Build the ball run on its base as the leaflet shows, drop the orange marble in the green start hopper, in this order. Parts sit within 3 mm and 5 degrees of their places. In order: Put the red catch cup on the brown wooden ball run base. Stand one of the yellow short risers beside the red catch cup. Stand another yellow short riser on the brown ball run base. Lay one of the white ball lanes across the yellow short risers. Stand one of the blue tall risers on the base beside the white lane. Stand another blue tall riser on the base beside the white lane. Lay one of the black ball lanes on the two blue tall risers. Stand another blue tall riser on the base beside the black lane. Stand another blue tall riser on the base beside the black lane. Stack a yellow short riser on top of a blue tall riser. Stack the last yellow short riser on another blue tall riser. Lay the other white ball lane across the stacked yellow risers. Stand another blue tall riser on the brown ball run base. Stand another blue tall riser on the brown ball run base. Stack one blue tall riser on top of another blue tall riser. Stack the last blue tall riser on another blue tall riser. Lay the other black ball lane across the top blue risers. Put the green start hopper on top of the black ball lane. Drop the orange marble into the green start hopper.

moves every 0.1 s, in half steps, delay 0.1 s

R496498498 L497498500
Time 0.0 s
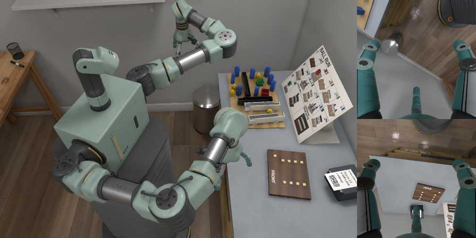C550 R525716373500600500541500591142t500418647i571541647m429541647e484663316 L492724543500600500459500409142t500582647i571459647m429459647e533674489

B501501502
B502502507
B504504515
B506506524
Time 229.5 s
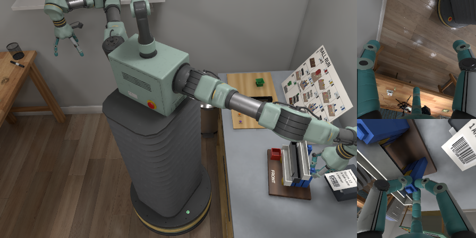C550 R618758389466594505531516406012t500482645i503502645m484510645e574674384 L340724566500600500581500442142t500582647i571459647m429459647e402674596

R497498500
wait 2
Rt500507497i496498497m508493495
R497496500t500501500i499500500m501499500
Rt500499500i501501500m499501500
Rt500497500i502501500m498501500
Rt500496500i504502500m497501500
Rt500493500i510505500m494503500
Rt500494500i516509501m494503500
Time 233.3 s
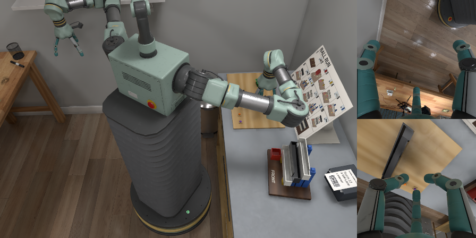C550 R586761497497600501501501400036t500474647i522513646m478513647e593709424 L340724566500600500581500442142t500582647i571459647m429459647e401674596

R475554575
R487554539501504494500
R495538511
R499518498
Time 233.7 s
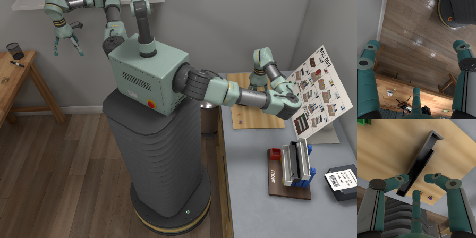C550 R582771510500600500497500400036t500474647i522513646m478513647e592717440 L340724567500600500581500442142t500582647i571459647m429459647e401674596

hold
hold
hold
hold
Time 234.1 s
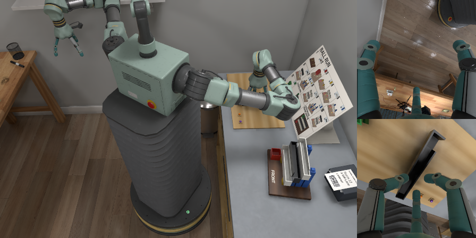C550 R582772510501600500497500400036t500474647i522513646m478513647e592719440 L340724566500600500581500442142t500582647i571459647m429459647e401674596

R499498498
R500504497t500492500i507504501m493504500
R503512498500500503500t500491500i508505501m492505500
R506522498
R506526498i504502500
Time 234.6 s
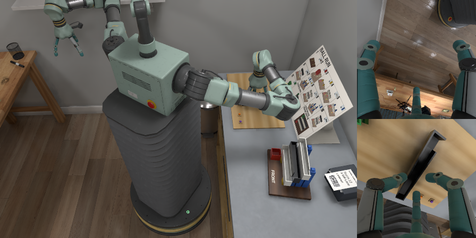C550 R582773510500600500497500400046t500468647i526515647m473515647e592719440 L340724566500600500581500442142t500582647i571459647m429459647e401674596

R503528498
R500526497
R499522496
hold
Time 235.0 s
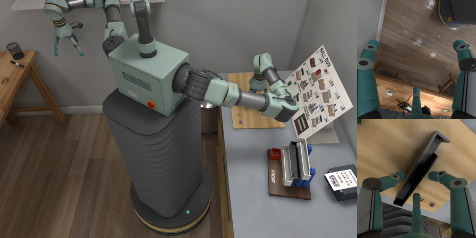C550 R583779510499600500497500400054t500465647i530517647m470518647e591722440 L340724566500600500581500442142t500582647i571459647m429459647e401674596

hold
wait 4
R502498499
hold
hold
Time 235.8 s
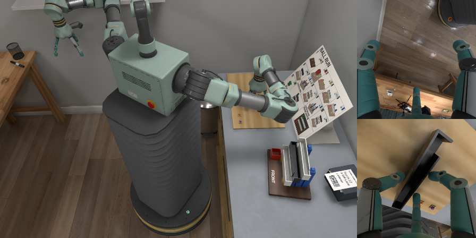C550 R583780510500600500497500400054t500465647i530517647m470518647e590722440 L340724566500600500581500442142t500582647i571459647m429459647e401674596

R500498497
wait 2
Rt500510500i492495501m508495501
hold
Ri491495500m508495500
